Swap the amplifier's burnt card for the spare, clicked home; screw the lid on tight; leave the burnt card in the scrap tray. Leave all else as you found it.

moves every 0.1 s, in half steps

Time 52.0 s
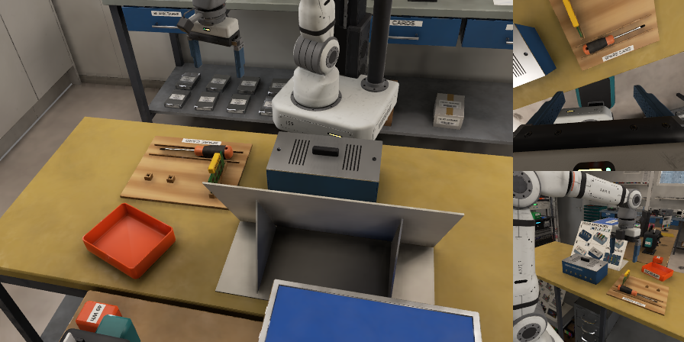C542 R467646512500600501413500549110e527580583

R500500500500500500495
R499506498500506500500
R498516492500518500485
R495530487500532500500
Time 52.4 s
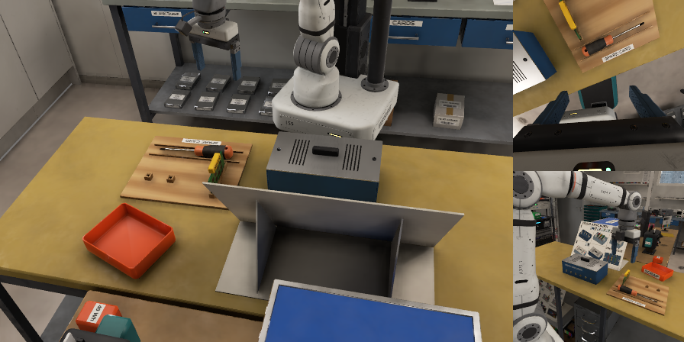C542 R467648511500600501417500556093e527580582

R492546481500546500484
R491556480500556500500
R492560477500562500483
R492560477498564501500
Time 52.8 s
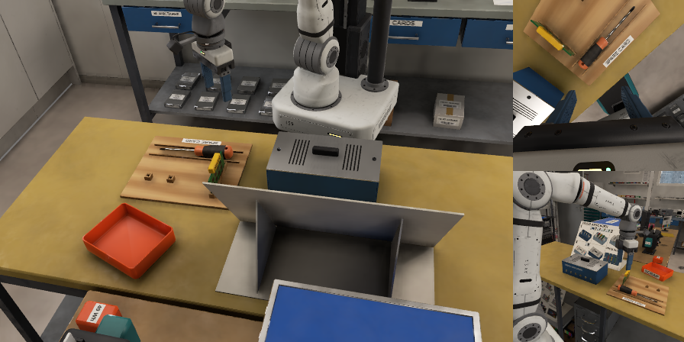C542 R466658507500600501442499581071e523581578

R490560476498564501483
R490560476500562500500
R491560475500562500485
R491558475498562501500
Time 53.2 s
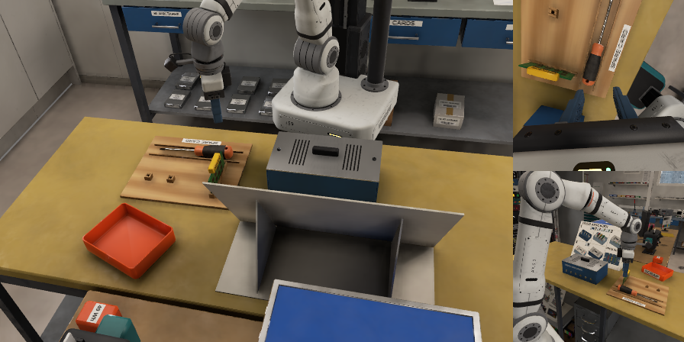C542 R463673501500600501490499599044e518582571

R493554479498558501494
R493544483498546501500
R495532487500534500500
R496516493500520500500
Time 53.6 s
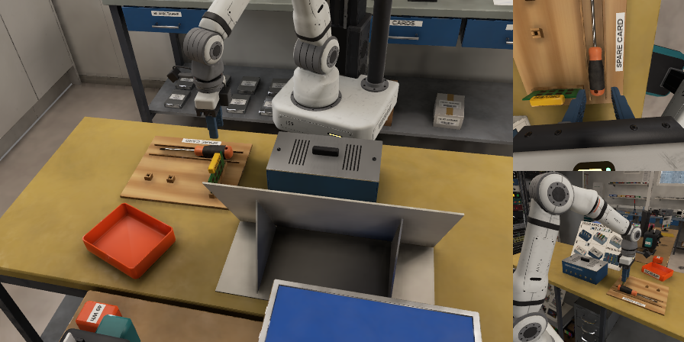C542 R462681498500600501521499598039e514584566

R499506498
R500500500
hold
hold
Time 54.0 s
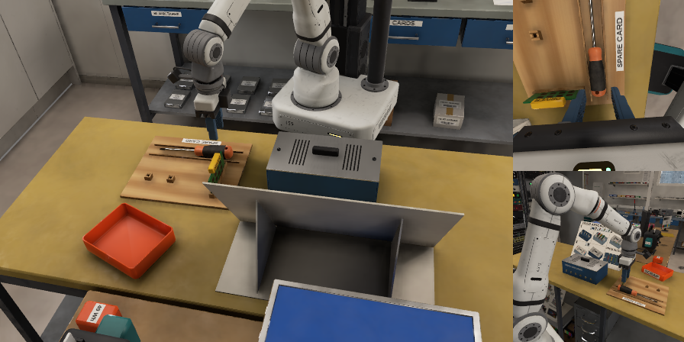C542 R462682498500600501522500598039e514584565

R502514499
R507538496
R509556495499500498500
R507564496
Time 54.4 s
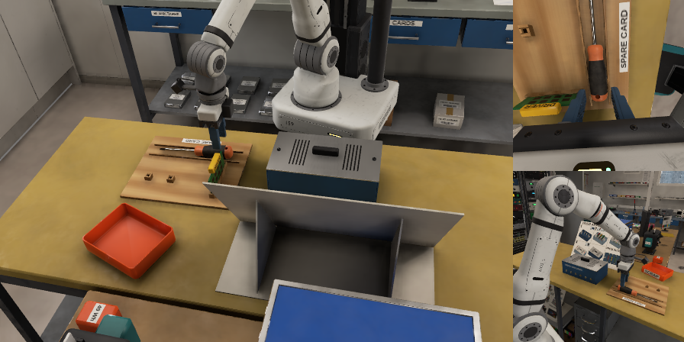C542 R463690497500600500522500598039e512585563

R504558498
R504550498
R502532499
R500514500
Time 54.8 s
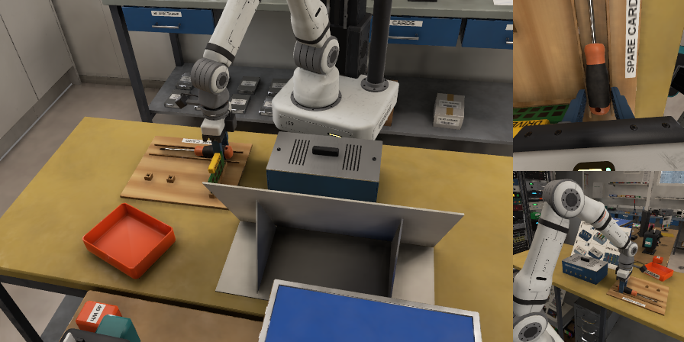C542 R464699497500600500522500598039e510587559

hold
R500500500500500500461
hold
hold
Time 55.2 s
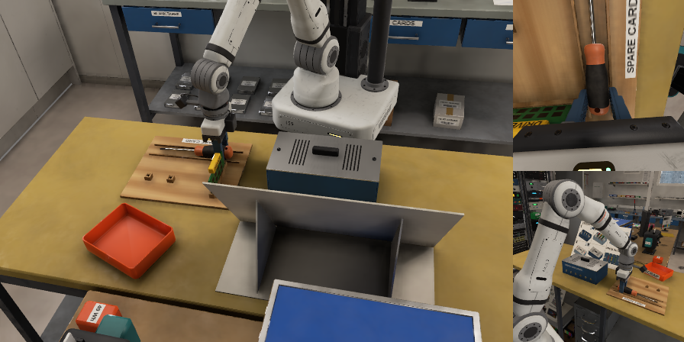C542 R464699497500600500522500598033e509587558

hold
hold
hold
R500478500
R498456501496500497500
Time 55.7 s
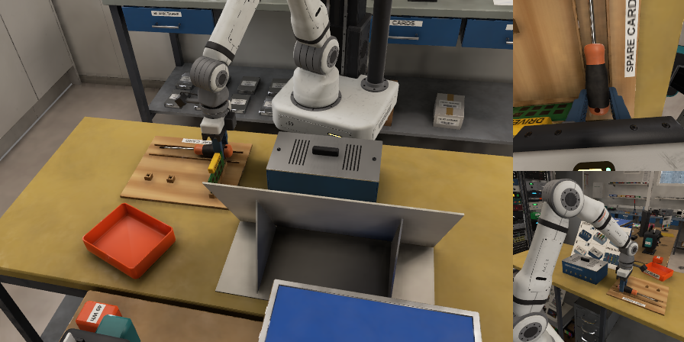C542 R464696497501600500522500598032e510587559

R496436500488506486500
R492428502482514474500
R487426500478518462500
R487428500473518458500
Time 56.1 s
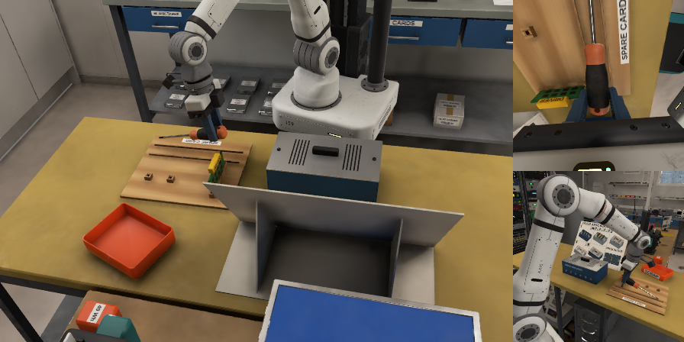C542 R462682497521597485533507594032e510585565

R486430499472520456500
R486432499472520456500
R484438499473520458500
R482444500471520459500
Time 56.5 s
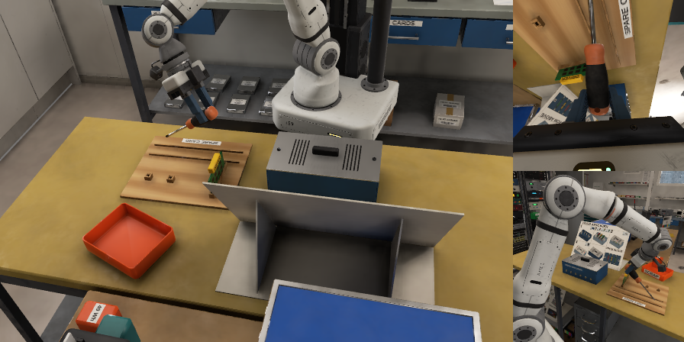C542 R459668497545581462550513586032e504586569

R482450500470520457500
R482458500470520457500
R481466499472520456500
R479470500472520456500
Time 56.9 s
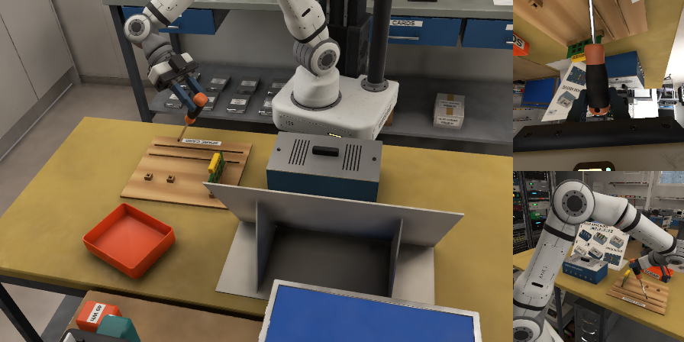C542 R455659496559554440565511575032e496588570

R478474501472520456500
R479478502471518459500
R480480501475518461500
R480484501477516465500
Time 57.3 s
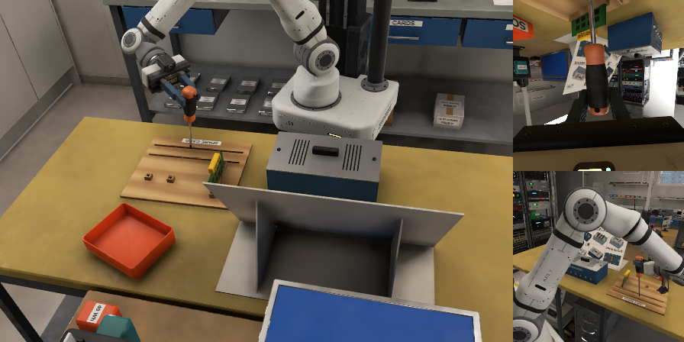C542 R451655497562526426576504565032e488592571

R488498502485510476500
R494514501493504490500
R500520500
R502518499500500500500
